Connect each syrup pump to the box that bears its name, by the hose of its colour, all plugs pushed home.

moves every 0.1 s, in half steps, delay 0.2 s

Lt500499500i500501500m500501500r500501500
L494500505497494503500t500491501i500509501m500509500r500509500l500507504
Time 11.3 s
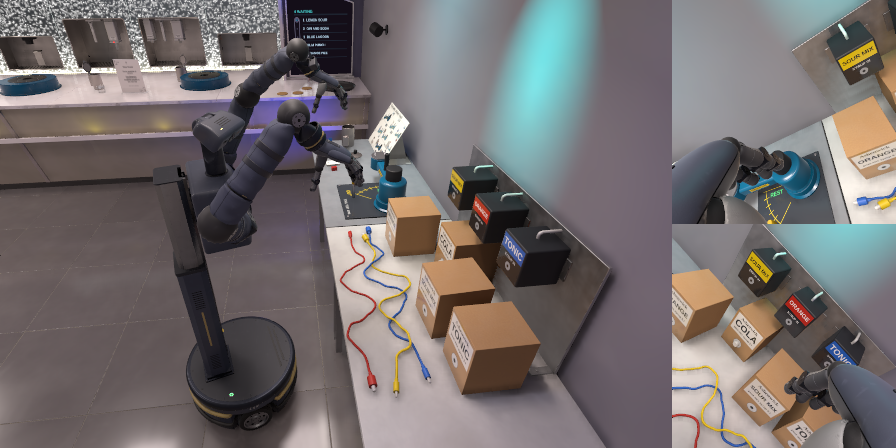C534 R500620469500600500593500537096t515488623i521606624m504606625r487607622l472604602e430630437 L496607588500600500407500463096t515512623i521394624m504394625r487393622l472396602e417603617

L487498512491486505500t500489501i500513501m500512500r500512500l500509505
L478498520487478509500t500485501i500514501m500512500r500512500l500509504
L471498528482470510500t500487500i500512500m500512500r500512500l501510504
L467498532478466511500t500487500i500512500m500512500r500512500l501508503
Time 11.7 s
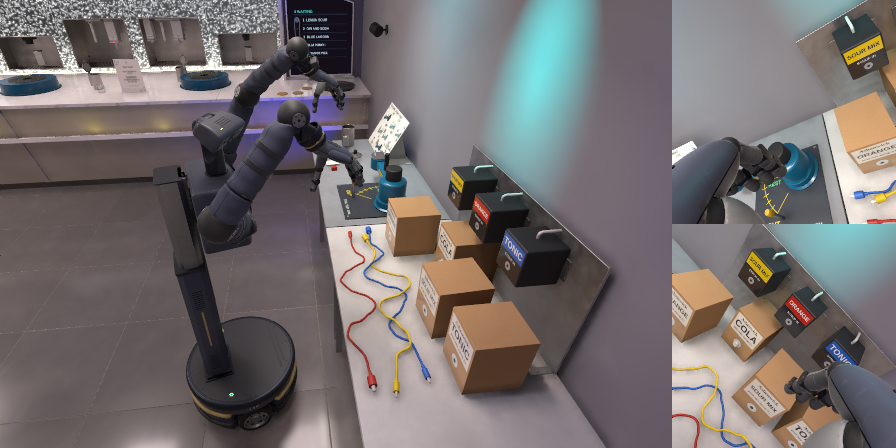C534 R500620469500600500593500537096t515488623i521606624m504606625r487607622l472604602e430630437 L494607589498600496410496457083t515503624i521405625m504403625r488403622l472403606e417603617

L464498532478464511500t500487500i500511500m500512500r500512500l500510502
L464498532477464510500t500494500i500505500m500511500r500511500l500511501
L466498530477464507500t500496500i500505500m500505500r500505500l500509500
L466498530477464507500t500498500m500504500r500504500l500502499e474494531
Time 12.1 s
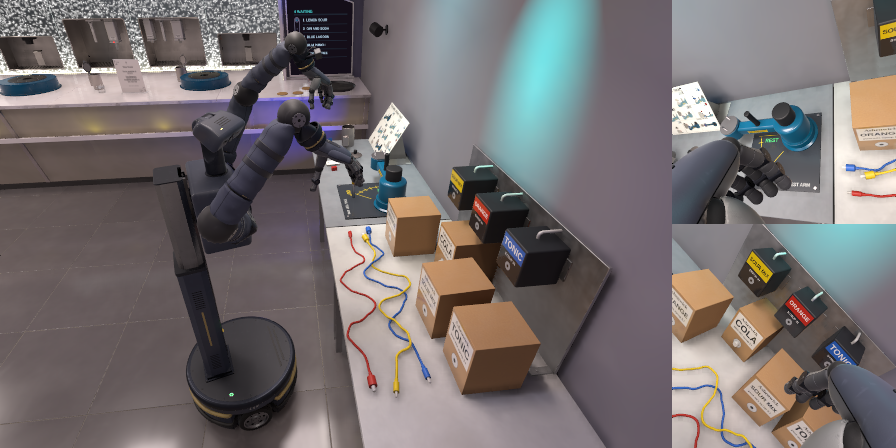C534 R500620469500600500593500537096t515488623i521606624m504606625r487607622l472604602e430630437 L487606595493597478425481437053t515487624i521420626m504418625r488417622l473415610e415603621

L464498529477464507500t500497500i500503500m500502500l500501499
L467498526480468504500t500497500i500502500
L473500521483474502500t500490499i500506499m500504499l500501500
L481500517487480501500t500497500i500502500m500501500
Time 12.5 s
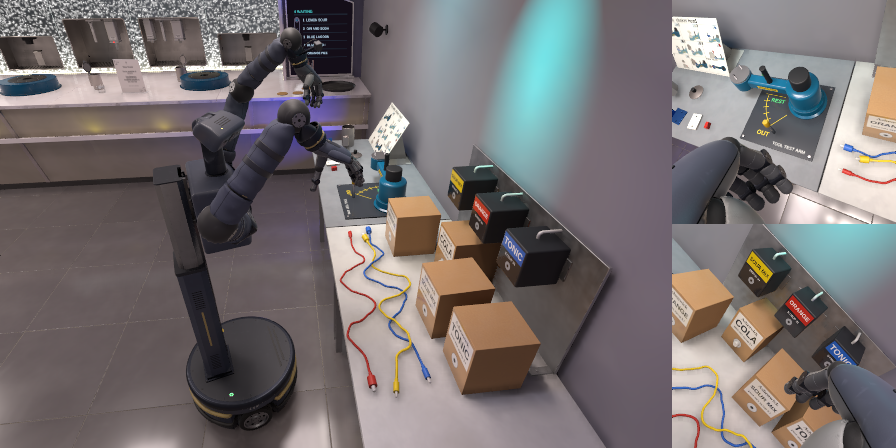C534 R500620469500600500593500537096t515488623i521606624m504606625r487607622l472604602e430630437 L479606601497592460445465424046t515484624i521423626m504423625r488423622l473420609e410602629

L487500512492484499500t500501500i500499500
L493498507496492501500m500498500
L496498501499498501500m500499500
hold
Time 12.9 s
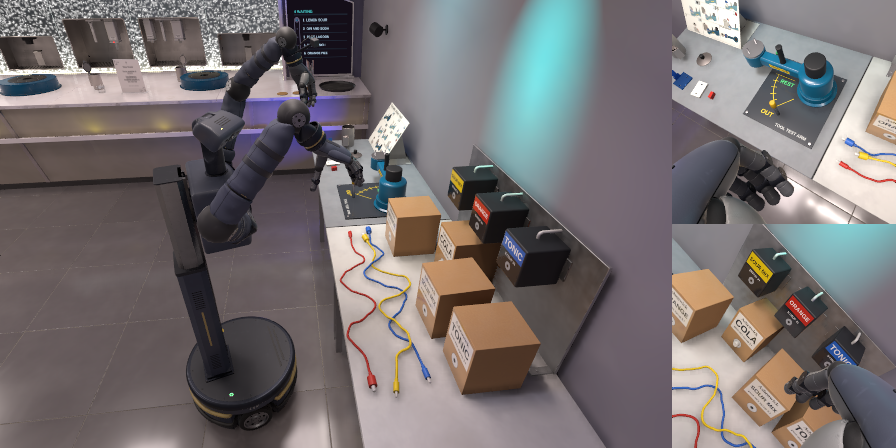C534 R500620469500600500593500537096t515488623i521606624m504606625r487607622l472604602e430630437 L475606604504588452456458420041t515480624i521425625m504425625r488423622l472421609e405602635

hold
hold
R499496501 L500496500
R499486501e500486500 L500486500e497486497
R500472500e500472500 L500474500e497470500
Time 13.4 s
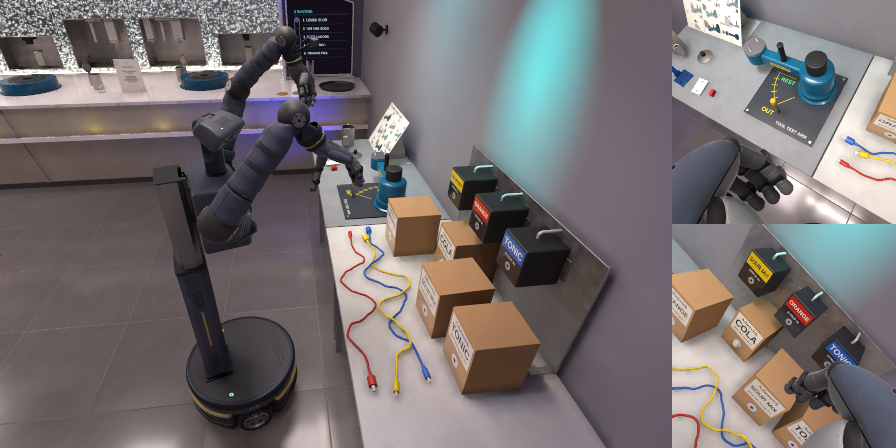C534 R500620469500600500593500537096t515488623i521606624m504606625r487607622l472604602e430630437 L475606604503588452457458420043t515482624i521424625m504424625r488423622l472421609e405602635

R500460500e500460500 L500460500e500460500
R499450501e500452503 L499452501e503458495
R499448501e500450506 L499448501e503458492
R500454500e500456503 L500454500e502458496
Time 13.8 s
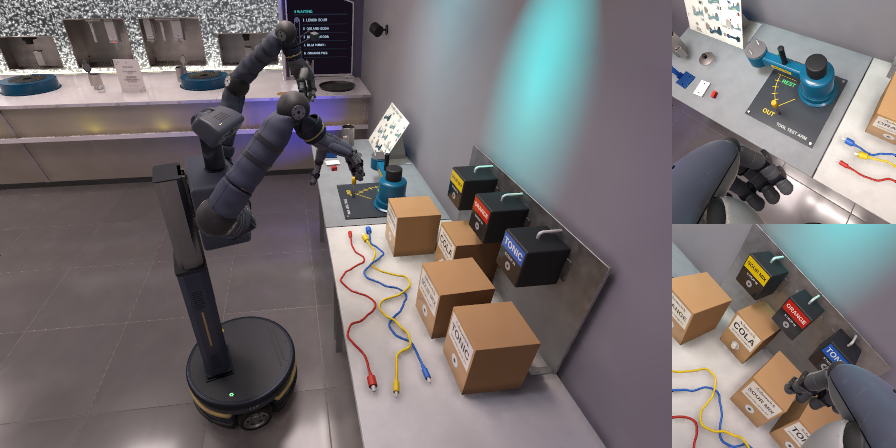C534 R500614469500600500593500537096t515488623i521606624m504606625r487607622l472604602e430624437 L475600604503588452457458420043t515482624i521424625m504424625r488423622l472421609e405597634

R500458500e500460500 L500460500e500458500
R500460500e500460500 L500460500e499460501
R500460500e500460500 L500458500e500460500
R499460501e500460500 L500460500e501460501
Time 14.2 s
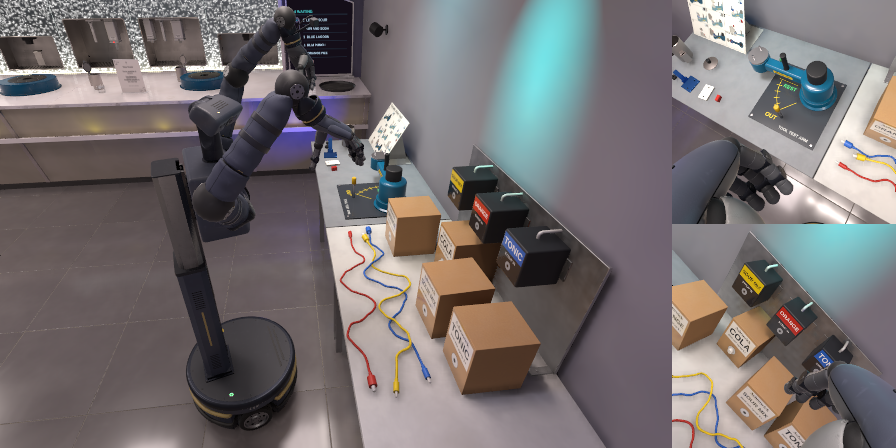C534 R500604469500600500593500537096t515488623i521606624m504606625r487607622l472604602e430614438 L475590604503588452457458420044t515482624i521424625m504424625r488423622l472421609e406587633

R499460501e500462497 L500462503e500460503
R500460500e501462499 L500460503e499460501
R500458500e500460500 L500458500e500460500
R500460500e500458500 L499460499e500458500
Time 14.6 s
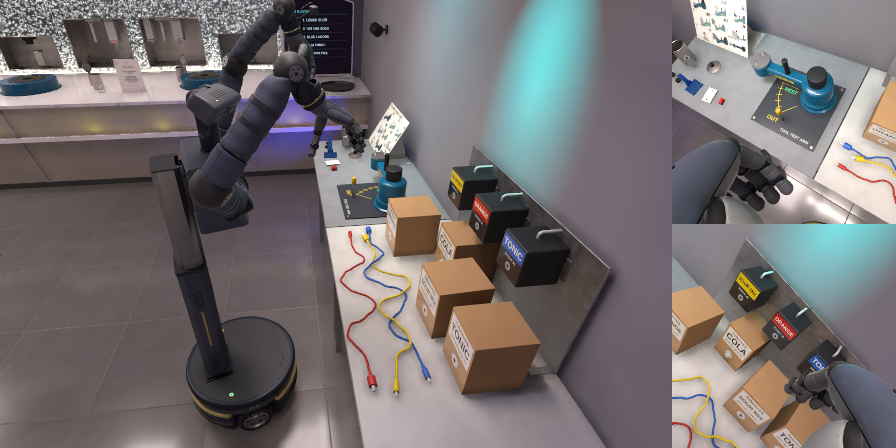C534 R500595469500600500593500537096t515488623i521606624m504606625r487607622l472604602e430605438 L475581604503588452457458420044t515482624i521424625m504424625r488423622l472421609e406579633

R500462500e499462499 L500464500e498458504
R500472500e499470493 L500472500e494460511
R500486500e499484493 L499484501e495474510
R499496501
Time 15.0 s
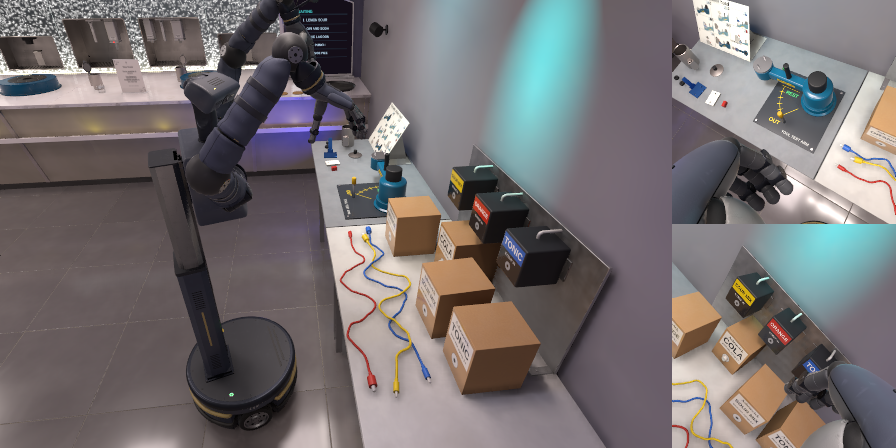C534 R500586469500600500593500537096t515488623i521606624m504606625r487607622l472604602e430596438 L475572604503588452457458420044t515482624i521424625m504424625r488423622l472421609e406570633

hold
R500498500
hold
hold
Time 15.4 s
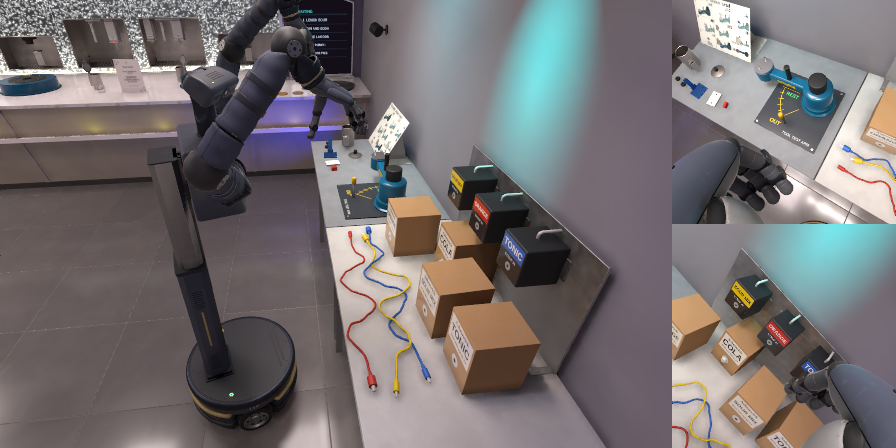C534 R500584469500600500593500537096t515488623i521606624m504606625r487607622l472604602e430594437 L475570604503588452457458420044t515482624i521424625m504424625r488423622l472421609e405566635

B500500498
L500500500 B500500492
B500500484
B500500476
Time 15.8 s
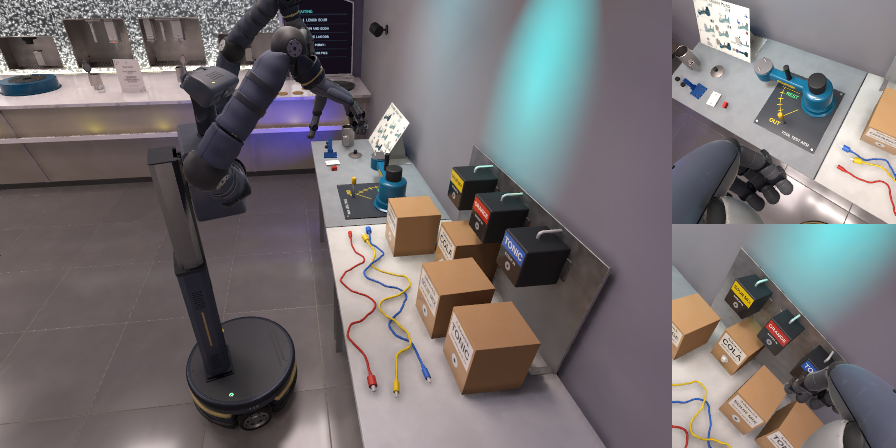C534 R499584469500600500593500537096t515488623i521606624m504606625r487607622l472604602e429594437 L475570604503588452457458420044t515482624i521424625m504424625r488423622l472421609e405566635

R499500496 B500500469
B500500462
L500498497 B500500456
B500500449
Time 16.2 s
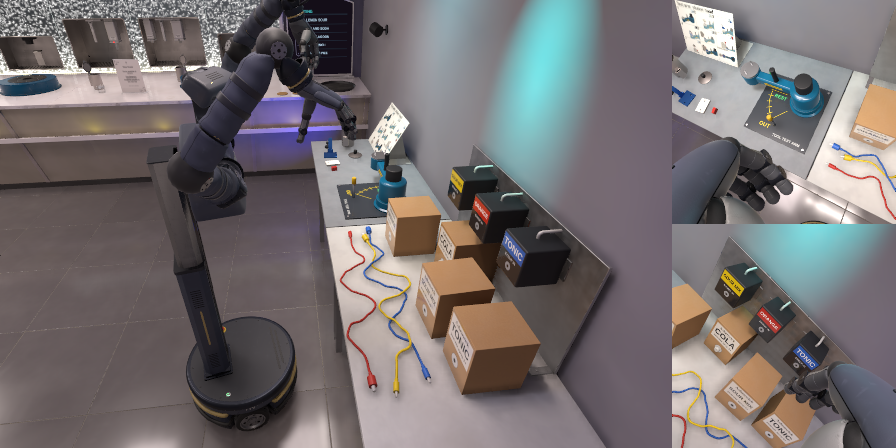C534 R493584460500600500596500529096t515488623i521606624m504606625r487607622l472604602e422594434 L480570596499588452450458424044t515482624i521424625m504424625r488423622l472421609e411566633

B500500443
R499500499 L499500499 B500500437
B500500433
B500500428
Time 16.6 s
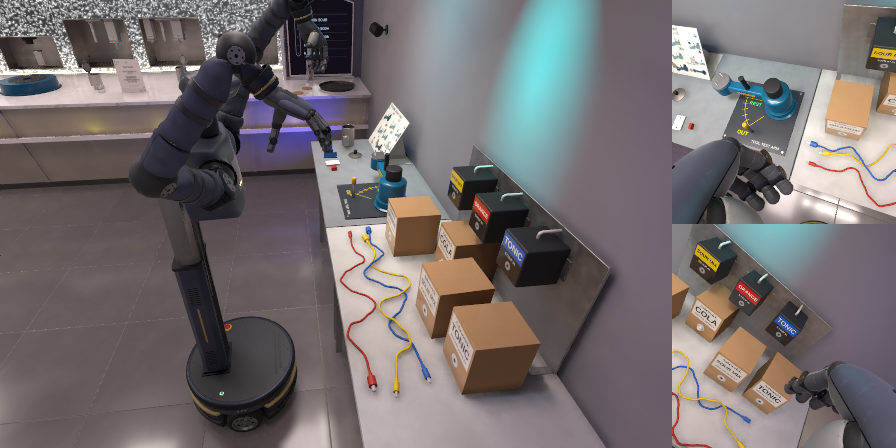C534 R477584443500600500599500514096t515488623i521606624m504606625r487607622l472604602e404594429 L486570580492588453439458433044t515482624i521424625m504424625r488423622l472421609e423566628

R497498500 B500500425
B500500421
B500500419
B500500417
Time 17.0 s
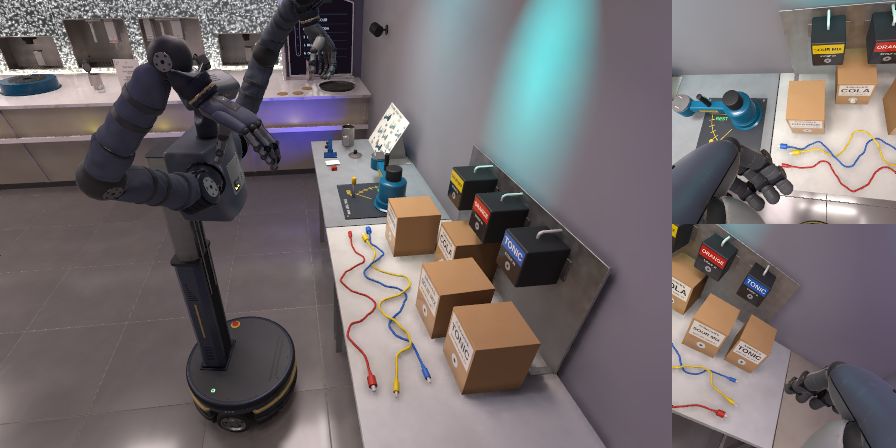C534 R451584425500600500600500492096t515488623i521606624m504606625r487607622l472604602e377594428 L490570557481588456426458448044t515482624i521424625m504424625r488423622l472421609e439566618

B500500417
B500500416
B500500417
R499500501 B500500418
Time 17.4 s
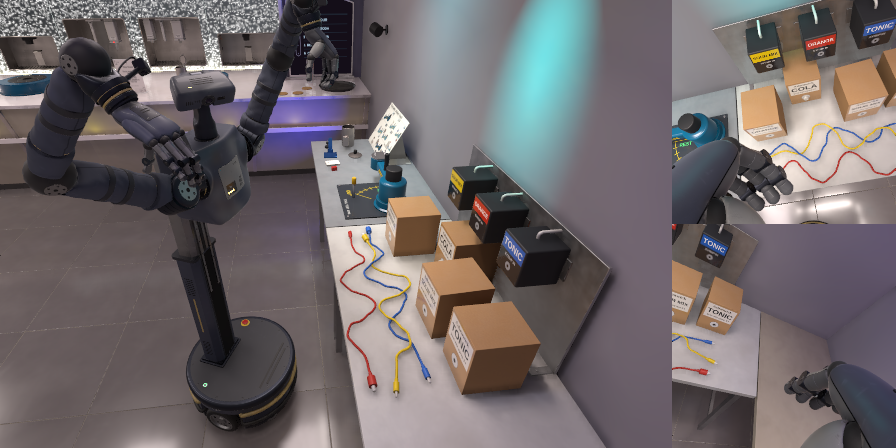C534 R417584412500600500594500467096t515488623i521606624m504606625r487607622l472604602e347594433 L488570530471588462415458468044t515482624i521424625m504424625r488423622l472421609e454566602

B500500420
B500500422
B500500426
B500500430
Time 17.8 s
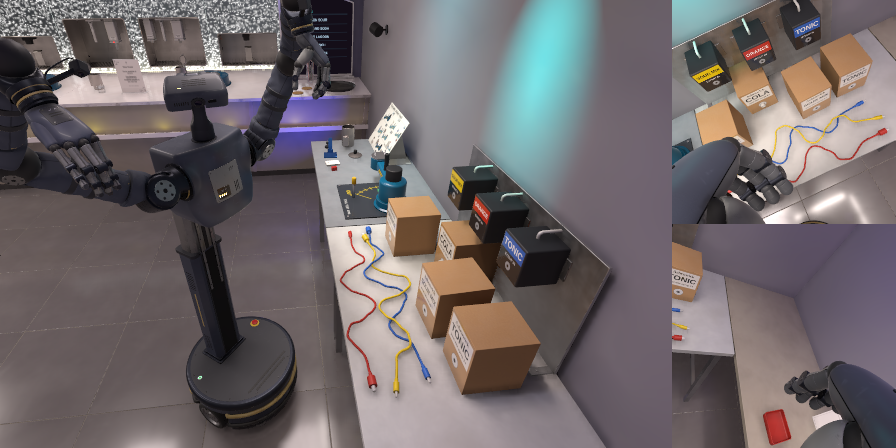C534 R382584408500600500584500445096t515488623i521606624m504606625r487607622l472604602e319594446 L480570505462588470410458490044t515482624i521424625m504424625r488423622l472421609e464566583

B500500434
B500500439
B500500446
R503498500 B500500452
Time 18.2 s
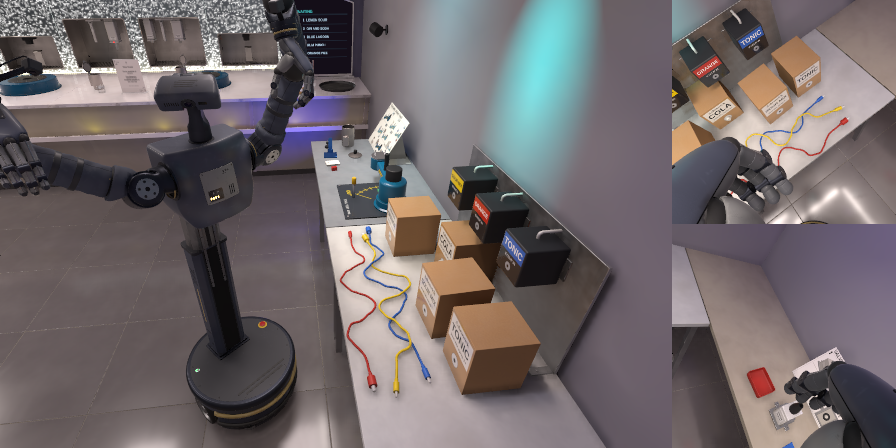C534 R353584412500600500570500429096t515488623i521606624m504606625r487607622l472604602e298595462 L468570486457588478410458509044t515482624i521424625m504424625r488423622l472421609e469566565

B500500458
B500500465
R503500500 B500500473
B500500480
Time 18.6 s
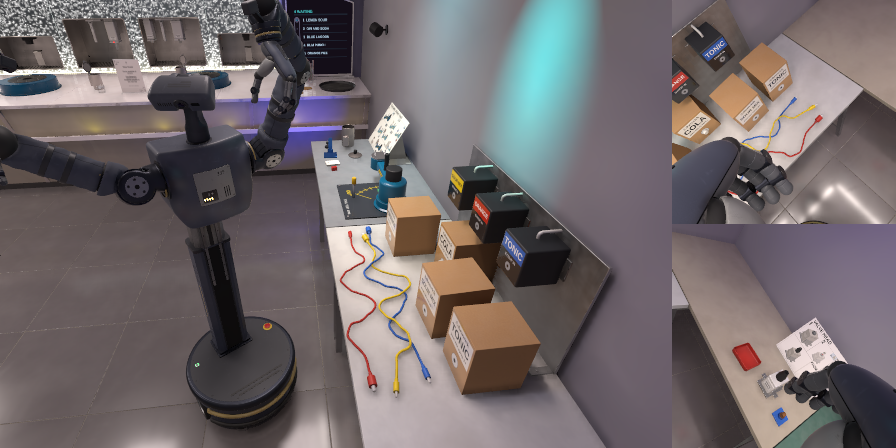C534 R334584417500600500560500420096t515488623i521606624m504606625r487607622l472604602e286594476 L458570475454588485412458521044t515482624i521424625m504424625r488423622l472421609e470566552

L504500502 B500500487
R503500500
B506500504
B517500513
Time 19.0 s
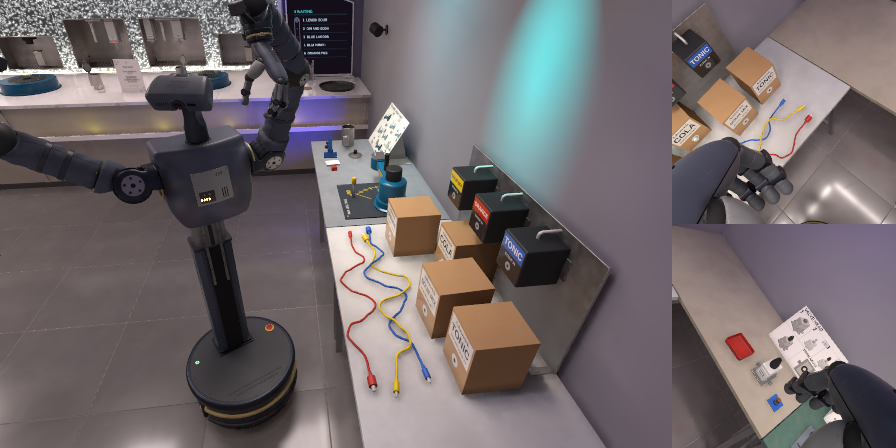C534 R327584420500600500555500417096t515488623i521606624m504606625r487607622l472604602e282594482 L454570471454588487413458526044t515482624i521424625m504424625r488423622l472421609e470566546

B529501521
R512504487 B539501528
R515504484 L515506487 B548501533
B556502538
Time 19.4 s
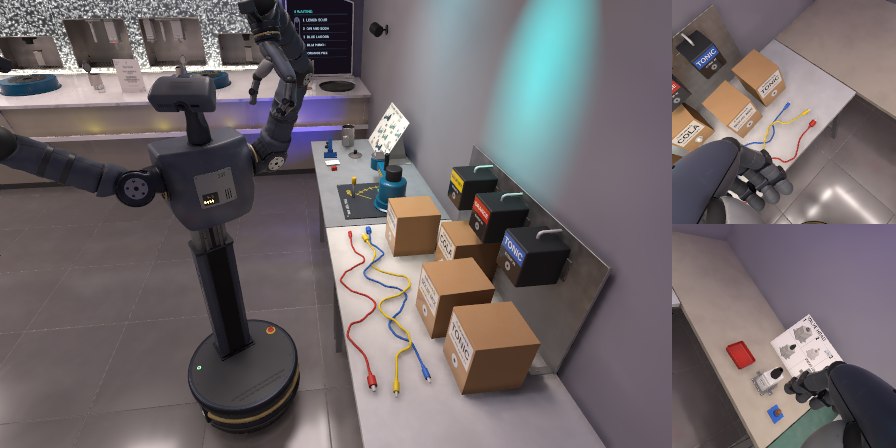C534 R337584412501600499559499419096t515488623i521606624m504606625r487607622l472604602e288594473 L462570469455588484412458522044t515482624i521424625m504424625r488423622l472421609e474566544

B561502544
B564503545
R504498504 B565503545
B564503543
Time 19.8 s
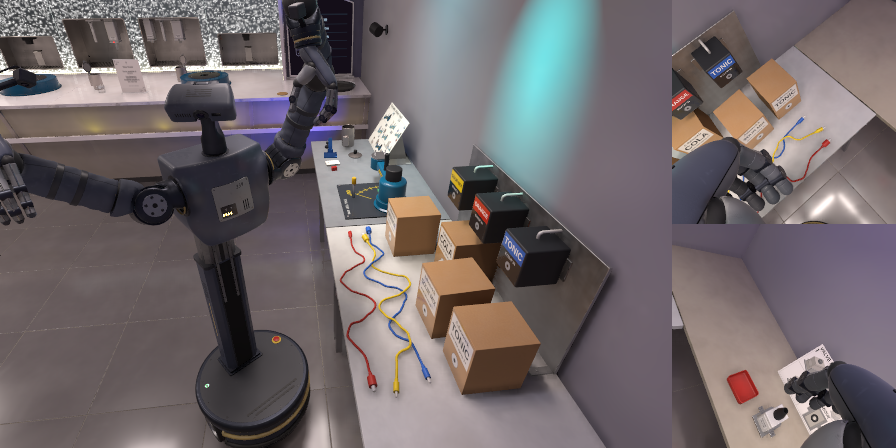C534 R370584386500600500568500427096t515488623i521606624m504606625r487607622l472604602e311594444 L487570457456588480410458512044t515482624i521424625m504424625r488423622l472421609e489566535

B560502539
B553502536
B545501531
B535501524
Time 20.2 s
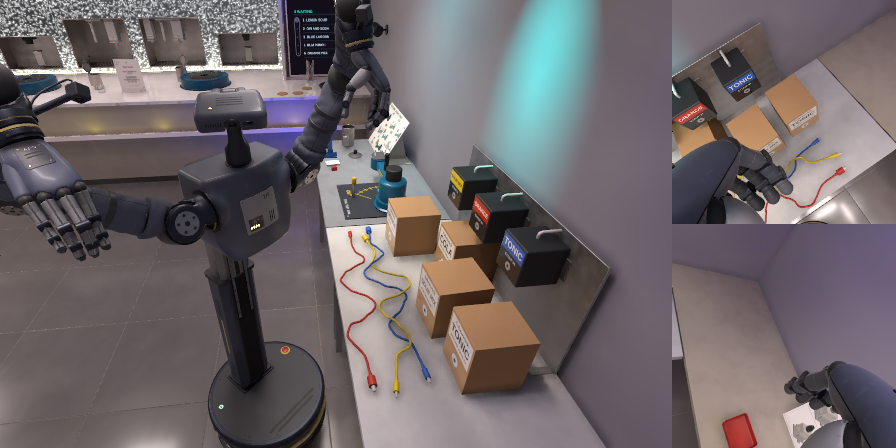C534 R409585364500600500577500436096t515488623i521606624m504606625r487607622l472604602e343594414 L516571450459588474409458500044t515482624i521424625m504424625r488423622l472421609e506566528

R490496509 B524501517
R487498506 L490496506 B512500509
R488498505
hold
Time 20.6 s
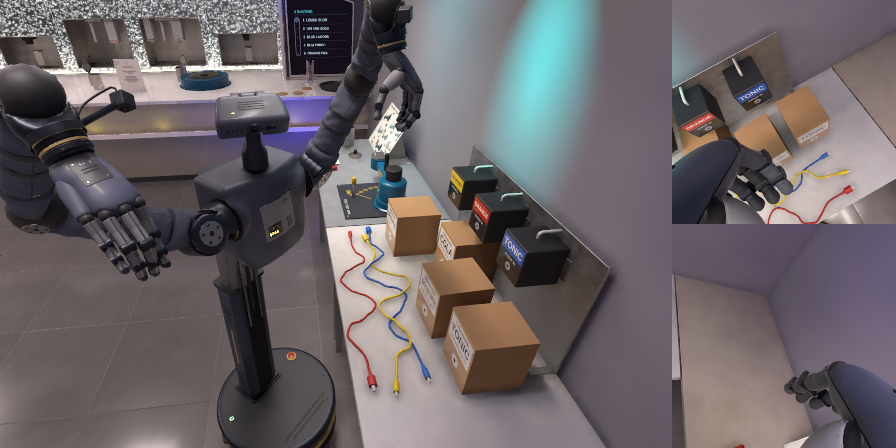C534 R430585355499600500581501442096t515488623i521606624m504606625r487607622l472604602e363594398 L530571448461588472410458494044t515482624i521424625m504424625r488423622l472421609e517566524

hold
hold
hold
hold
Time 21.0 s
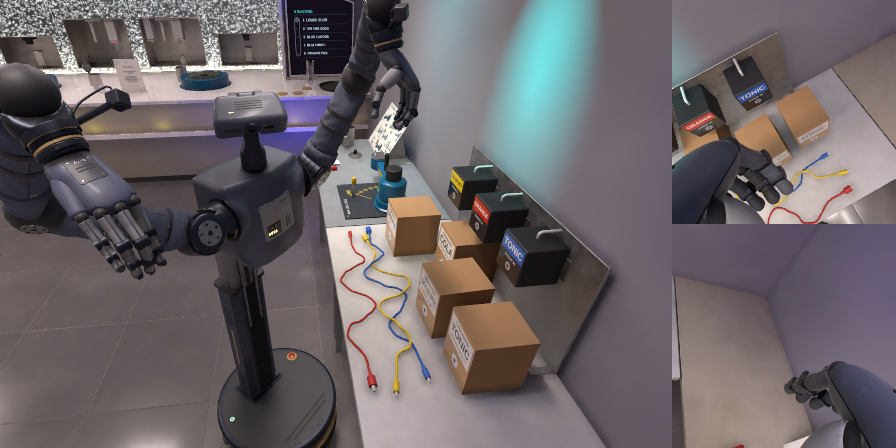C534 R427584355500600500581500441096t515488623i521606624m504606625r487607622l472604602e363594397 L528570448461588471409458494044t515482624i521424625m504424625r488423622l472421609e518566524

hold
hold
L496502501t500499500i500501500r500501500l500501500
L500524494500502497500t500497500i500502500r500503500l500503500
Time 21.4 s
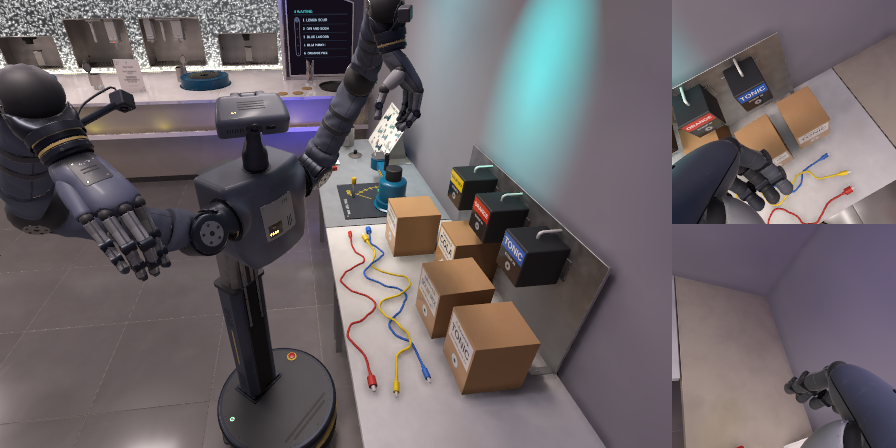C534 R428584355500600500581500441096t515488623i521606624m504606625r487607622l472604602e363594397 L529570448461588472410458494044t515482624i521424625m504424625r488423622l472421609e518566524

L506550489502502496500t500491499i500505500m500502500
L511576482503504495500t500497500i500502500m500501500
L511594477502504493500t500492499i500504500m500503500e530514522
L510602475502506493500t500504500i500499500m500501500e527514519
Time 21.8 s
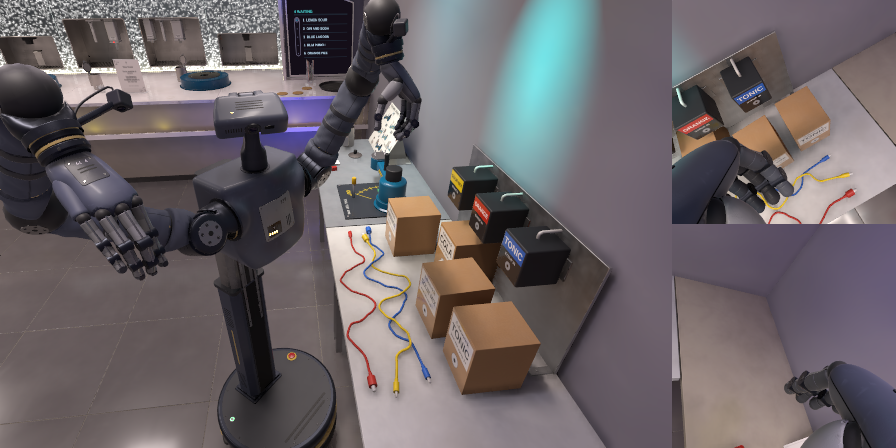C534 R428584355500600500581500441096t515488623i521606624m504606625r487607622l472604602e363594397 L530578446463589473408460494037t515477624i521427625m504425625r488425622l472424609e520567526

L507600478502506493500e525516510
L506600476503504492500t500505501e525516502
L507602475503504492500e524516494
L510602475502506493500e522516491
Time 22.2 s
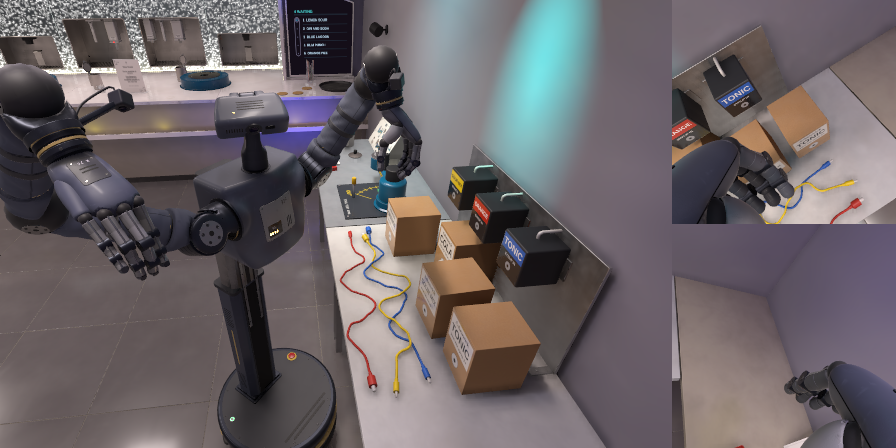C534 R428584355500600500581500441096t515488623i521606624m504606625r487607622l472604602e363594397 L532600441467591476406465498037t515479624i521427625m504426625r488426622l472424609e526571530

L511602477501506492500
L509602476502504490500
L509602476503504492500
L509602476502504493500e515516468
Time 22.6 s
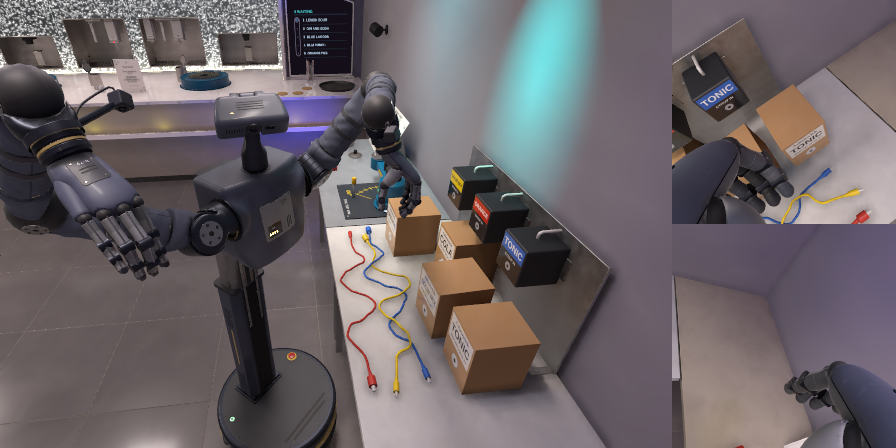C534 R428584355500600500581500441096t515488623i521606624m504606625r487607622l472604602e363594397 L534622436472594479404471501039t515480625i521427625m504426625r488426622l472424609e531575528

L509602476501504492500e511514464
L507602475501504492500e511518458
L509602476501506492500e511522453
L509602476502506490500e510524448
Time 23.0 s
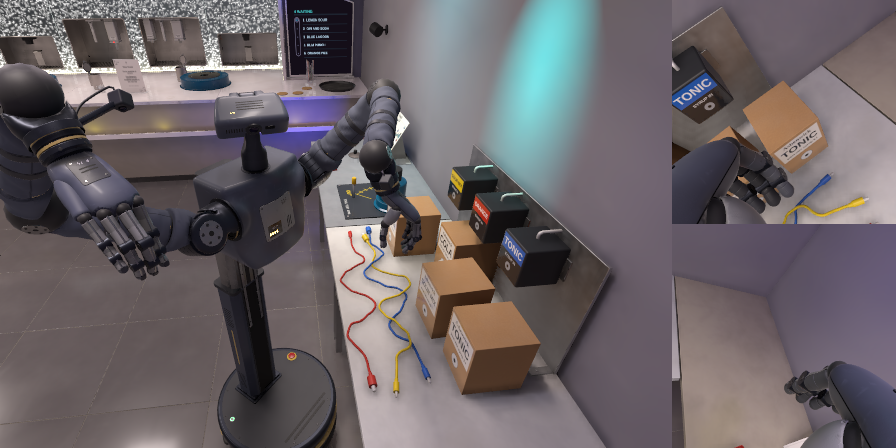C534 R428584355500600500581500441096t515488623i521606624m504606625r487607622l472604602e363594397 L536645431477595481403477504039t515480625i521427625m504426625r488426622l472424609e535578521

L507602478503504492500e519538446
L507602478502504493500e540564449
L509602476501504492500e552586454
L510602478501504492500e552598454
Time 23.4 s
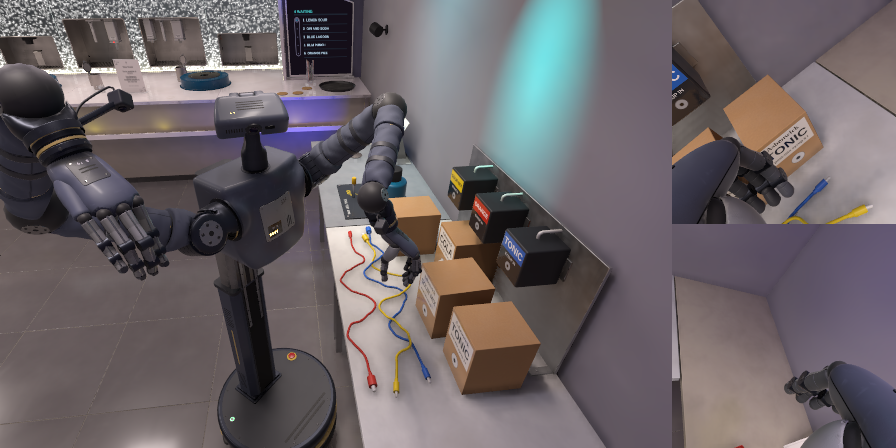C534 R428584355500600500581500441096t515488623i521606624m504606625r487607622l472604602e363594397 L538668426482597484402483507039t515480625i521427625m504426625r488426622l472424609e538585510

L510604478501504492500e548610458
L508602479501504492500e535604461
L507602478501504492500e523602463
L507602478501504492500e513590467
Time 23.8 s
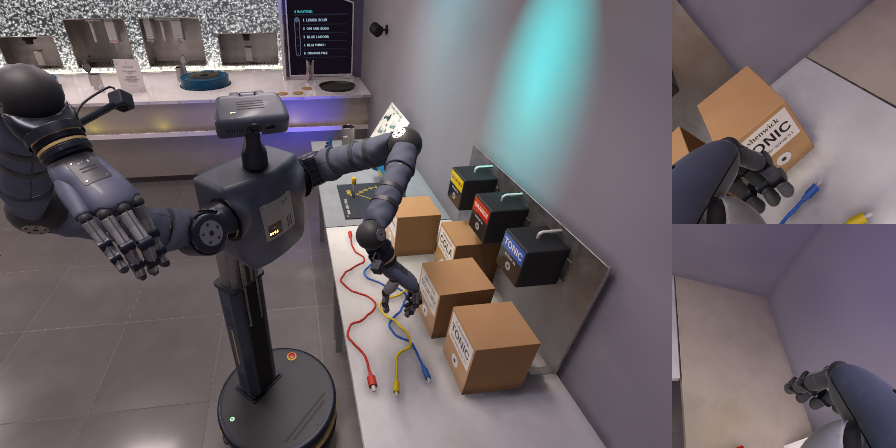C534 R428584355500600500581500441096t515488623i521606624m504606625r487607622l472604602e363594397 L540690420487598486401488511039t515480625i521427625m504426625r488426622l472424609e549605500

L506604479501504492500e506596468
L507604481499502493500e503604473
L507604481499502493500e497602476
L508604482499504493500e490602480
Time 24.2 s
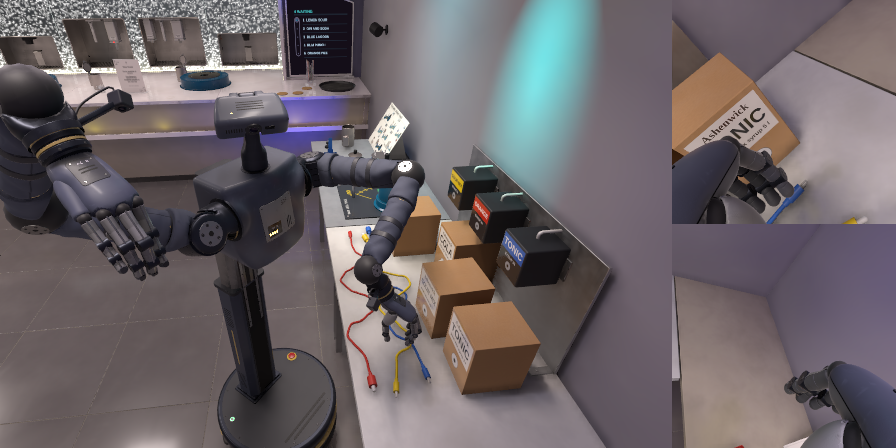C534 R428584355500600500581500441096t515488623i521606624m504606625r487607622l472604602e363594397 L542713416492599487401494514039t515480625i521427625m504426625r488426622l472424609e553627492

L507602483500504494500e484598482
L505586488500502494500
L505566490500502494500e484560490
L503548495e489552499
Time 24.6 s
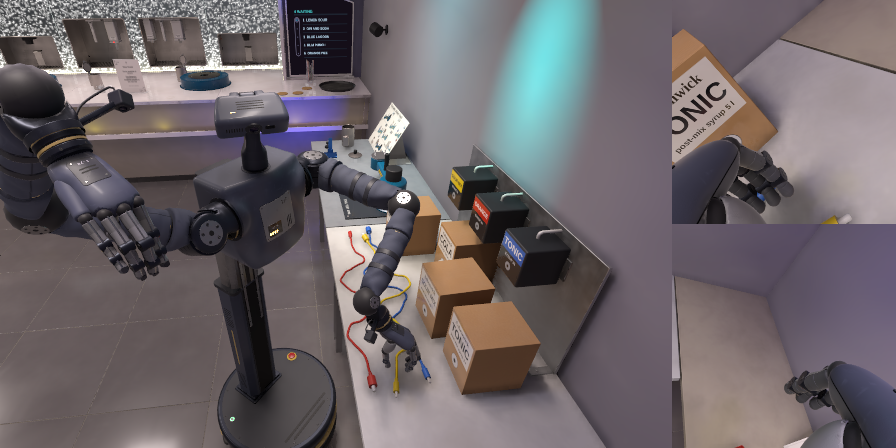C534 R428584355500600500581500441096t515488623i521606624m504606625r487607622l472604602e363594397 L543735412496599488401498516039t515480625i521427625m504426625r488426622l472424609e551649488

L501536499e493538504
L501518499
hold
L499500501
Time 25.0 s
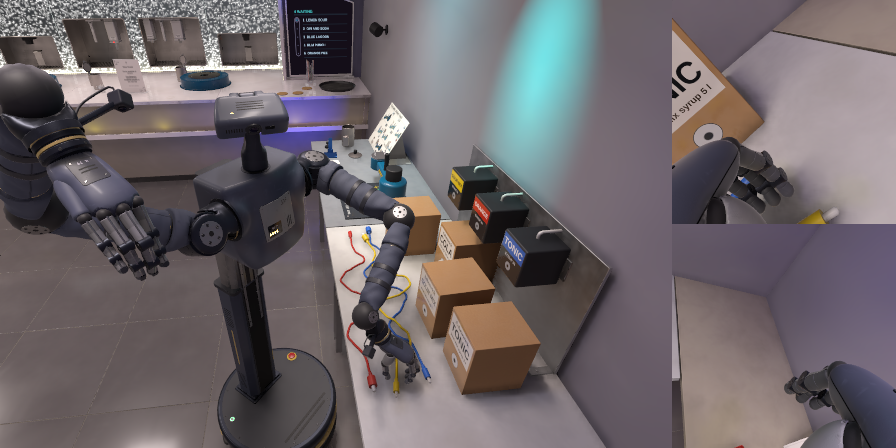C534 R428584355500600500581500441096t515488623i521606624m504606625r487607622l472604602e364594397 L544745411498599488401500517039t515480625i521427625m504426625r488426622l472424609e548660487

L499500501
L500502500t500495500i500504500m500504500r500504500l500505500
L497508497500496500500t500494500i500505500m500505500r500505500
L495518494500494500500t500494500i500505500r500505500l500505500
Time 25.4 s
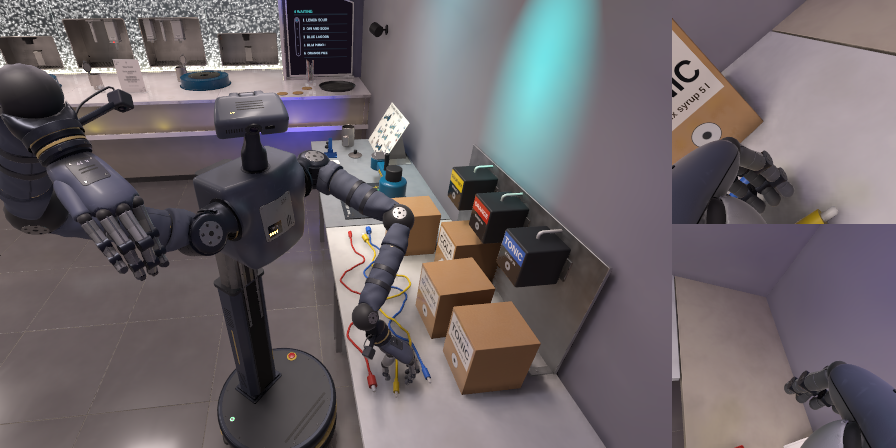C534 R428584355500600500581500441096t515488623i521606624m504606625r487607622l472604602e363594397 L544745410498599488401500516038t515480625i521427625m504426625r488426622l472424609e548660487

L495526494500494500500t500499500i500501500m499500500r500504500l500503500
L496530496t500494499i500503500m500501500
L499528499t500499500i500502500m500503500
L500522500t500495499m500501500
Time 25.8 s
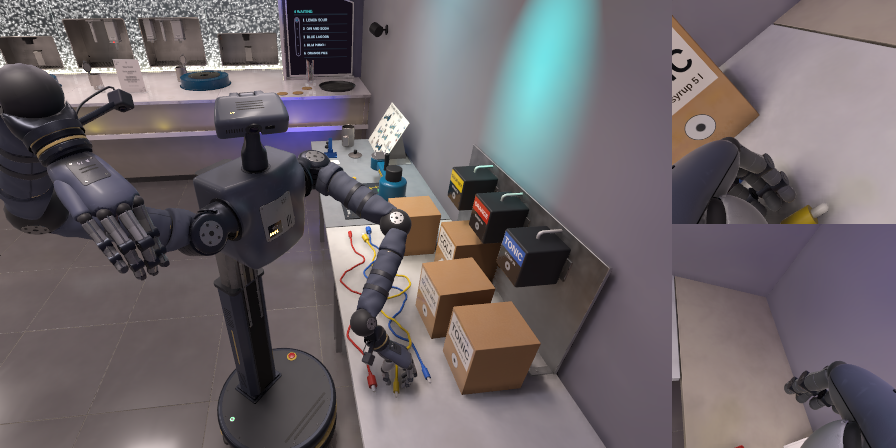C534 R428584355500600500581500441096t515488623i521606624m504606625r487607622l472604602e363594397 L543750409499599488401500513029t515474625i521431625m504430625r488432622l472430609e546663485

L500516500t500502500m500502500
L500510500
hold
hold
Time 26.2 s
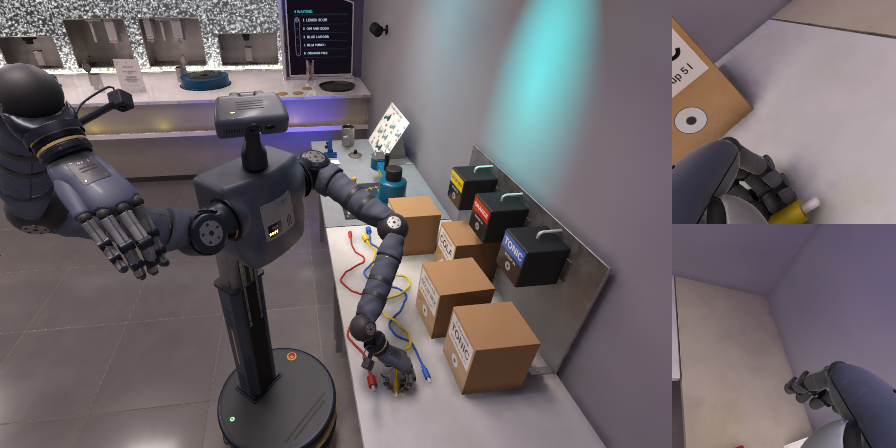C534 R428584355500600500581500441096t515488623i521606624m504606625r487607622l472604602e363594397 L543753409499599488401501513023t515471624i521433625m504433624r488433622l472430609e544667484

Lt500497500i500505500m500503501r500505500l500505500
hold
Li500505500r500505500l500505500
Lt500497500i500506500m500503501r500505500l500505500
